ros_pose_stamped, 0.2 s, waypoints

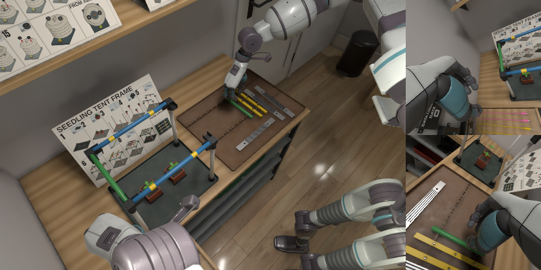R 435 -539 124, -16 -15 -97, 69 69 -22, 20, tips 22 38 153, 34 78 154, 9 79 154. L 698 200 437, 0 0 -100, -94 34 0, 36, tips 21 -30 154, 34 -86 155, 9 -86 154. Base. Camera 532 303 1003, 4 -57 -82, -100 -6 -1
right_pose: {position: {x: 0.4349, y: -0.5395, z: 0.1242}, orientation: {x: -0.381, y: -0.918, z: 0.102, w: 0.045}}
right_gripper: {position: 0.0198}
right_thumb: {thumb_x: 0.0215, thumb_y: 0.0378, thumb_z: 0.1533}
right_index: {index_x: 0.0341, index_y: 0.0775, index_z: 0.1542}
right_middle: {middle_x: 0.0089, middle_y: 0.0786, middle_z: 0.1542}
left_pose: {position: {x: 0.6975, y: 0.1999, z: 0.4375}, orientation: {x: -0.574, y: 0.819, z: 0.000, w: 0.003}}
left_gripper: {position: 0.0359}
left_thumb: {thumb_x: 0.0212, thumb_y: -0.0297, thumb_z: 0.1536}
left_index: {index_x: 0.0336, index_y: -0.0860, index_z: 0.1546}
left_middle: {middle_x: 0.0092, middle_y: -0.0861, middle_z: 0.1544}
base: {forward: 0.0000, left: 0.0000, turn_left: 0.000}

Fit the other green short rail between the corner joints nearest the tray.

right_pose: {position: {x: 0.4255, y: -0.5511, z: 0.0792}, orientation: {x: -0.380, y: -0.918, z: 0.103, w: 0.044}}
right_thumb: {thumb_x: 0.0211, thumb_y: 0.0377, thumb_z: 0.1526}
right_index: {index_x: 0.0342, index_y: 0.0777, index_z: 0.1542}
right_middle: {middle_x: 0.0089, middle_y: 0.0787, middle_z: 0.1542}
left_pose: {position: {x: 0.6976, y: 0.1999, z: 0.4373}, orientation: {x: -0.574, y: 0.819, z: 0.000, w: 0.002}}
left_gripper: {position: 0.0358}
left_thumb: {thumb_x: 0.0212, thumb_y: -0.0291, thumb_z: 0.1536}
left_index: {index_x: 0.0337, index_y: -0.0866, index_z: 0.1546}
left_middle: {middle_x: 0.0085, middle_y: -0.0863, middle_z: 0.1543}
base: {forward: -0.0001, left: 0.0001, turn_left: 0.000}
